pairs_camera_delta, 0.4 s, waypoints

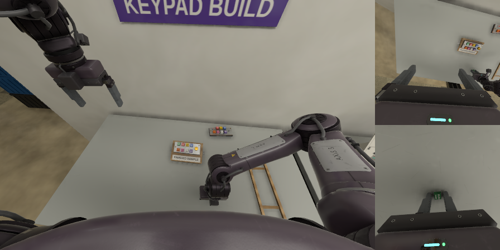R 107 343 598, 0 62 78, 100 1 -1, 30. L -275 -72 393, 0 62 78, 100 0 0, 110. Base. Head 0 51. Camera 695, 0 -62 -78

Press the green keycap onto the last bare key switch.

R: position x=+0 y=-1 z=+0 grip=-30 | L: position x=+0 y=+0 z=+0 rotation rx=+0.1 ry=+0.0 rz=+0.0 | base forward=+0 left=+1 turn_left=+0.0
